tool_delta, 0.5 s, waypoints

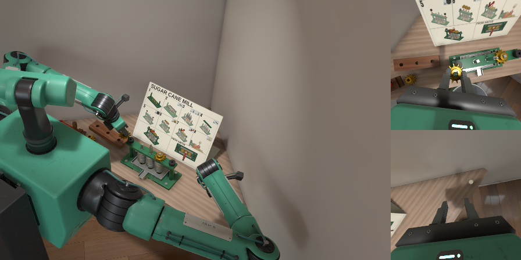R 224 1270 904, 41 91 8, 19 0 -98, 41. L -199 1257 1227, 32 92 25, 61 0 -79, 25. Base. Camera 1443, 6 71 71, 100 -8 0

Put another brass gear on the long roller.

R500501501 L562606504500500500475 B500500500
